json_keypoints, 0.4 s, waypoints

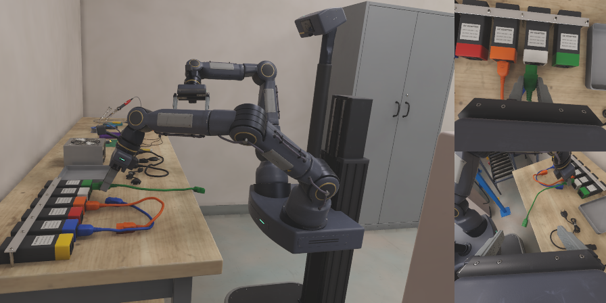R 423 -165 246, 14 72 -68, 97 -25 -7, 110. L 713 122 53, 46 0 -89, 0 -100 0, 25. Camera 632 1135 411, -26 -94 -23, -96 25 7
{"right": {"points": [406.8, -251.4, 327.6, 360.3, -148.6, 250.9, 485.8, -181.0, 241.5]}, "left": {"points": [656.8, 121.8, 159.7, 712.6, 99.6, 53.4, 712.5, 144.7, 53.5]}}

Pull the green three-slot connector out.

{"right": {"points": [406.8, -252.0, 327.4, 360.3, -149.1, 250.7, 485.8, -181.6, 241.3]}, "left": {"points": [658.2, 45.1, 142.3, 714.6, 35.1, 36.3, 714.6, 55.4, 36.3]}}
